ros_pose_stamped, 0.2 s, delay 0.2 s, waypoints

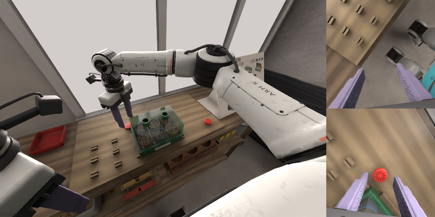R 528 -9 875, 0 0 -100, 74 -68 0, 56. L 274 136 950, 0 0 -100, -67 -74 0, 70. Base. Camera 147 -33 1245, 69 -29 -66, -39 -92 0
right_pose: {position: {x: 0.5277, y: -0.0094, z: 0.8747}, orientation: {x: -0.916, y: -0.401, z: -0.002, w: 0.000}}
right_gripper: {position: 0.0560}
left_pose: {position: {x: 0.2736, y: 0.1364, z: 0.9497}, orientation: {x: 0.932, y: -0.361, z: -0.001, w: 0.000}}
left_gripper: {position: 0.0702}
base: {forward: 0.0000, left: 0.0000, turn_left: 0.000}

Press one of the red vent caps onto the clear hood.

right_pose: {position: {x: 0.5266, y: -0.0098, z: 0.8327}, orientation: {x: -0.916, y: -0.401, z: -0.001, w: 0.000}}
left_pose: {position: {x: 0.2738, y: 0.1359, z: 0.9496}, orientation: {x: 0.932, y: -0.362, z: -0.001, w: 0.000}}
